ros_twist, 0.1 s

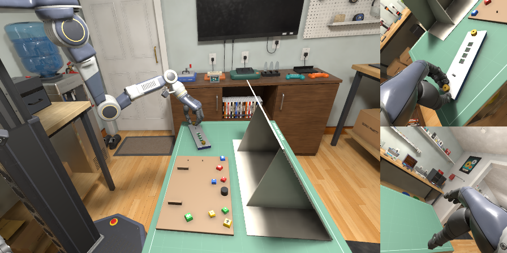R 485 -236 250, 64 -5 -77, 76 -5 64, 96, tips 15 -12 123, 21 106 124, 4 106 125, -13 107 122, -28 104 102. L 372 493 34, 0 0 -100, -100 -5 0, 19, tips 15 -30 124, 24 -64 126, 6 -64 125, -9 -41 61, -22 -40 55. Base. Camera 734 -234 471, -40 77 -49, 90 43 -7

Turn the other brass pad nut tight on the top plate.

right_twist: {linear: {x: 0.001, y: -0.004, z: -0.001}, angular: {x: 0.00, y: 0.00, z: 0.00}}
right_gripper: {position: 0.096}
right_thumb: {thumb_x: 0.000, thumb_y: 0.000, thumb_z: 0.000}
right_index: {index_x: 0.000, index_y: 0.000, index_z: 0.000}
right_middle: {middle_x: 0.000, middle_y: 0.000, middle_z: 0.000}
right_ring: {ring_x: 0.000, ring_y: 0.000, ring_z: 0.000}
right_little: {little_x: 0.000, little_y: 0.000, little_z: 0.000}
left_twist: {linear: {x: -0.004, y: -0.009, z: 0.000}, angular: {x: -0.01, y: -0.01, z: 1.82}}
left_gripper: {position: 0.019}
left_thumb: {thumb_x: 0.000, thumb_y: 0.000, thumb_z: 0.000}
left_index: {index_x: 0.000, index_y: 0.000, index_z: 0.000}
left_middle: {middle_x: 0.000, middle_y: 0.000, middle_z: 0.000}
left_ring: {ring_x: 0.000, ring_y: 0.000, ring_z: 0.000}
left_little: {little_x: -0.008, little_y: 0.002, little_z: 0.010}
cmd_vel: {linear: {x: 0.000, y: 0.000}, angular: {z: 0.00}}
